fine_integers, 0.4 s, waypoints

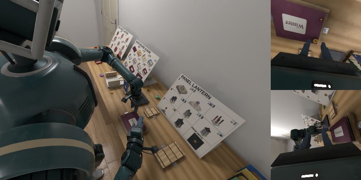R 360 -7 170, 56 81 -19, 3 -25 -97, 36. L 389 164 72, -1 1 -100, -12 99 1, 36. Base. Camera 164 -336 714, 31 69 -66, 93 -35 7
35985,-678,16965,-17521,3855,-5584,3639,38893,16444,7165,1849,-31307,-135,3608,0,0,0

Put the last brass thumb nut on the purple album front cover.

35974,-672,16936,-17524,3856,-5584,3639,37665,19715,8339,11121,-29648,-573,3608,-20,7,0
